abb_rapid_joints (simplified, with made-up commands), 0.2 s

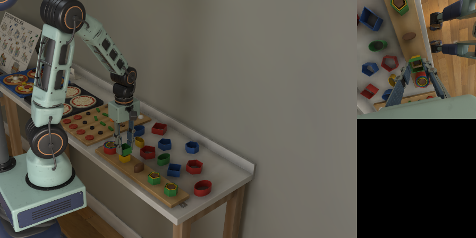R joints 8 8 25 135 -5 38 103, 337 89 77, 0 0 -100, -99 -15 0, 36. Torso joints 366. Base. Camera -331 -1152 968, 52 71 -48, 82 -57 5
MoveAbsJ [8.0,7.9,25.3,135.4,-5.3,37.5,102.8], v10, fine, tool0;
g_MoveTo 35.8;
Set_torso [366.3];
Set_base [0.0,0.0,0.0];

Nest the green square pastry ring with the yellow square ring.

MoveAbsJ [7.9,8.5,25.1,135.6,-5.4,36.9,103.4], v30, fine, tool0;
g_MoveTo 30.1;
Set_base [0.0,0.2,0.0];
